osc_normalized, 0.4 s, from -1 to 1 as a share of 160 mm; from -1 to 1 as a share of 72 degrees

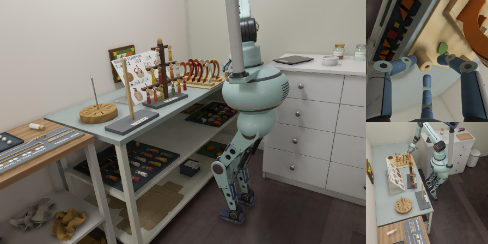R 287 -437 818, 54 8 -84, 83 9 55, 44, tips 0 -30 146, 26 15 147, -25 15 146. Base. Camera -585 1325 1283, 55 -74 -40, -82 -57 -7

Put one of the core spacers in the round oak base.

[-0.002, -0.001, -0.083, -0.002, 0.002, 0.000, 0.38, 0.000, 0.000, 0.000, 0.000, 0.000, 0.000, 0.000, 0.000, 0.000, 0.000, 0.000, 0.000]
